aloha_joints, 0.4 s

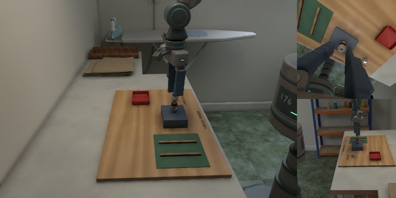R joints 14 41 102 0 36 167, 573 -132 131, 1 0 -100, 0 -100 0, 34. Torso joints 253. Camera 874 569 472, -26 -86 -45, -96 29 -1
[0.237, 0.721, 1.778, -0.003, 0.633, 2.910, 0.38, 0.253]

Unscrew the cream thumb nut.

[0.234, 0.746, 1.782, -0.003, 0.602, 2.913, 0.38, 0.253]
